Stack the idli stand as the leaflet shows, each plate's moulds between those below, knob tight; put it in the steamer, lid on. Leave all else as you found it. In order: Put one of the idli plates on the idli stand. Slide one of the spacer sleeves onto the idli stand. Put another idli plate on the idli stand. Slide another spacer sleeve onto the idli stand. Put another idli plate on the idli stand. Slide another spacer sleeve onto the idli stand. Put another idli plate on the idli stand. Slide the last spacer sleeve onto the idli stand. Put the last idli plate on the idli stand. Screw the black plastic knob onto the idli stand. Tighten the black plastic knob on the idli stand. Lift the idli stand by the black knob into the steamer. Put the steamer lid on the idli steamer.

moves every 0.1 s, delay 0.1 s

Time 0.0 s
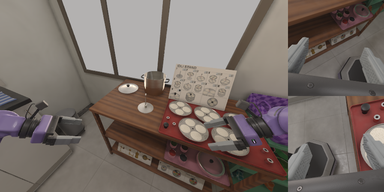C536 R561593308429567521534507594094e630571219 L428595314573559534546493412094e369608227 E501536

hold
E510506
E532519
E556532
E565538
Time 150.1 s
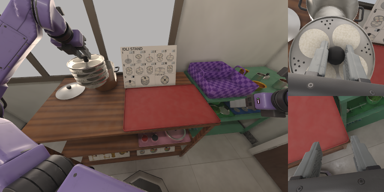C545 R598583317505582557600500492053e631567215 L426551371494579561599500510030e383555289 E517545

L487494558501498501500e523483520
L487496558501498501500e526483522
L487496557501498501500e529484524
L487496557501498501500e534486526
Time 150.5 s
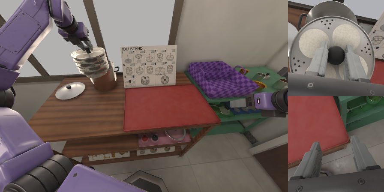C545 R598583317505582557600500492053e631567215 L421550390493579561599499512030e391550296 E517545

L488495555501498501500e539487528
L489495552501498501500e543490529
L491495542501498501500e541492525
L493495531e536494521
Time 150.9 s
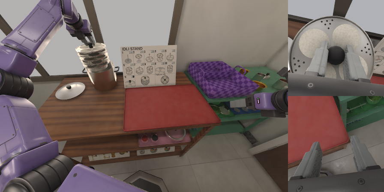C545 R599583317505582557600500492053e631567214 L417550409492579561599499514030e404546305 E517545

L496495517e524497512
Le513498506
hold
L500494497
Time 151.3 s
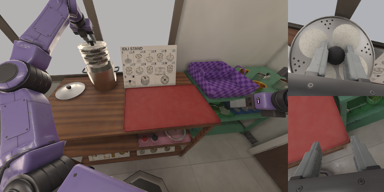C545 R598583317505582557600500492053e631567214 L415550416491579561599500515030e410546309 E517545

hold
hold
hold
L501505497
L501516496
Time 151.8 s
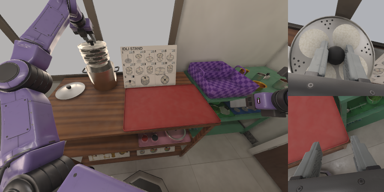C545 R598583317505582557600500492053e631567215 L415550416491579561599500515030e409546309 E517545

L501530496
L500538497
L501543497
L501544497
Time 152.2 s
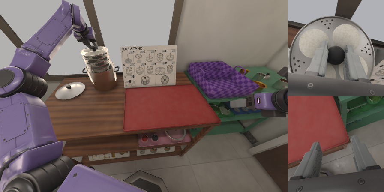C545 R599583317505582557600500492053e631567214 L415562416491578561599500515030e402552307 E517545

L501544496
L501544496
L500544496
L501542496
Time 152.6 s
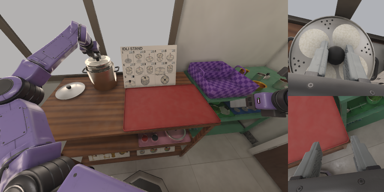C545 R599583317505582557600500492053e631567215 L415577416491578561599500515030e397557306 E517545

L500534496
L501526497
L501517497
L501512497
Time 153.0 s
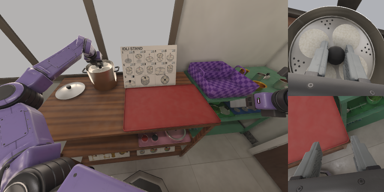C545 R599583317505582557600500492053e631567214 L416590416491579561599500515030e393563304 E517545

L501509497
L501507497
L501503497
hold
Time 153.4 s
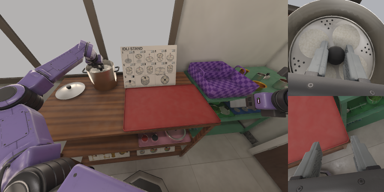C545 R598583317505582557600500492053e631567215 L415594416491578561599500515030e392565304 E517545

hold
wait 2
L500496498500500500500
hold
hold
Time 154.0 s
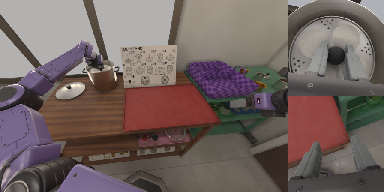C545 R598583317505582557600500492053e631567215 L415594416491579561599500515030e392565304 E517545

hold
hold
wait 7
L501498499500500500520
hold
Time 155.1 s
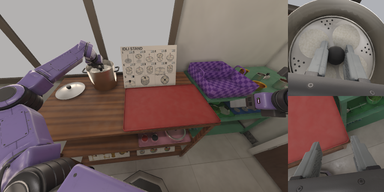C545 R598583317505582557600500492053e631567215 L415594416491579561599500515030e392565304 E517545

hold
L500502499
L499502500
L499493500
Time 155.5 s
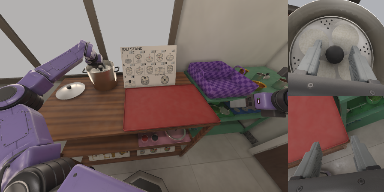C545 R598583317505582557600500492053e630567215 L415593416491579561599499515050e392564304 E517545

L499482499500499501500
L493470497500498501500
L483465493499497500500
L465472487499496500500
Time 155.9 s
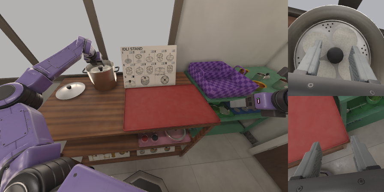C545 R598583317505582557600500492053e630567215 L413586415490579561599500517050e392562304 E517545

L450483481499495500500
L439494478499494500500
L435499476499494500500
L435502476499494500500
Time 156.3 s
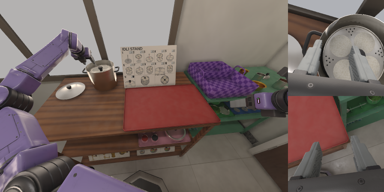C545 R598583317505582557600500492053e630567215 L399581410487579560598500522050e388562300 E517545

L436505476499494500500
L439515477499494500500
L443526479499494499500
L448538481499494500500
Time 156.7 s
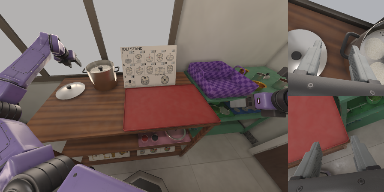C545 R598583317505582557600500492053e630567215 L378584402483580558596500528050e380567292 E517545

L452545482499494500500
L456548483499494500500
L459548484499494500500
L465541487499495500500
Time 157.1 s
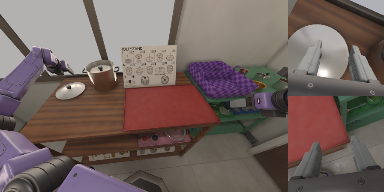C545 R598583317505582557600500492053e630567215 L361600395479581556594500535050e375576283 E517545

L473532490499496500500
L483519493
L492509496
hold
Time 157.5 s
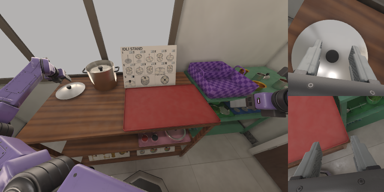C545 R598583317505582557600500492053e630567215 L354608392478581554592500538050e373578280 E517545

hold
hold
L500509501
L501518501
L501524501
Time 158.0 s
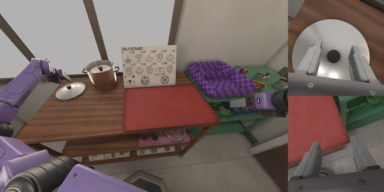C545 R598583317505582557600500492053e630567215 L354611392477581554592500538050e373579280 E517545

L501524501
L500521500
L500518499
L500512499
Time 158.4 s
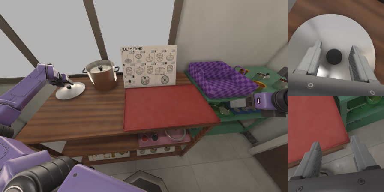C545 R598583317505582557600500492053e630567215 L354618393477581554592500538050e373580279 E517545

hold
hold
L500501500500500500460
L500500500500500500460
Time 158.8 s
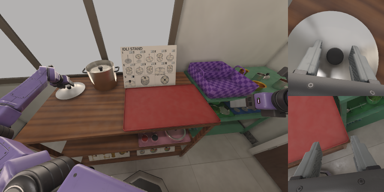C545 R598583317505582557600500492053e630567215 L354620393478581554592500538044e373580279 E517545

L500500500500500500460
L500500500500500500490
L500500500500500500490
L500500500500500500490
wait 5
L500486500
L500471500
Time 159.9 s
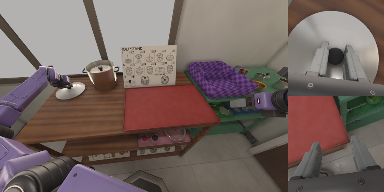C545 R598583317505582557600500492053e630567215 L354619392478581554592500538029e373580279 E517545

L501451501501502500500
L502437500501503500500
L503429500500504500500
L503426501500504500500
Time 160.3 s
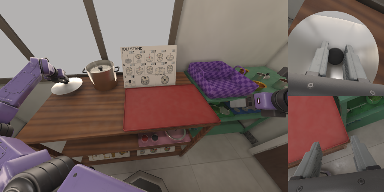C545 R598583317505582557600500492053e630567215 L354602393479581555593500536029e374577281 E517545

L505425502500505500500
L511428504500505500500
L527440509500506500500
L544456515501505501500
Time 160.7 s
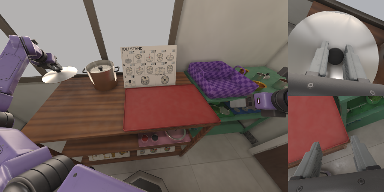C545 R598583317505582557600500492053e631567215 L357579394483581556595500530029e378568287 E517545

L558475521501505501500
L566489524500505500500e516488520
L569498525500505500500
L570501525500505500500
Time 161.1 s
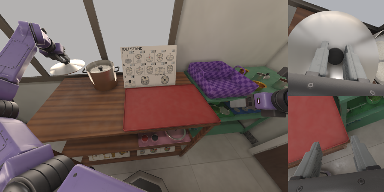C545 R598583317505582557600500492053e630567215 L377573401485581557597500525029e383563293 E517545

L570501525500505500500
L570500525500505500500
L569500524500505500500
L566501523500505500500
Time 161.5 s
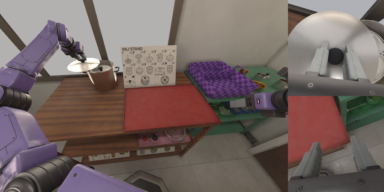C545 R598583317505582557600500492053e630567215 L399574410488581557598501520029e390560301 E517545

L556501520501504500500
L544500515501503499500
L526500509
L513499504
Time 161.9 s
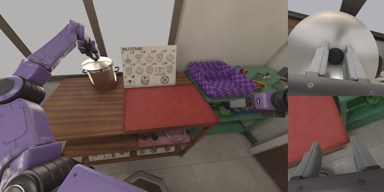C545 R598583317505582557600500492053e630567215 L414574415490581558599500516029e397558306 E517545

hold
hold
L500499499
hold
L500501499
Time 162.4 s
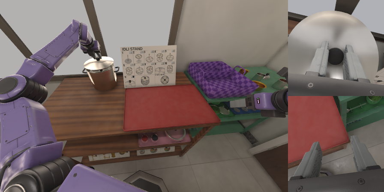C545 R598583317505582557600500492053e630567215 L416575416491581558599500516029e399557308 E517545

L499506499
L499510499
L499511500
L500509500
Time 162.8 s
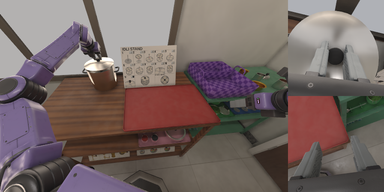C545 R598583317505582557600500492053e630567215 L416577416491581558599500516029e397558307 E517545

L500508499
L500507499
L500507499
L500506500
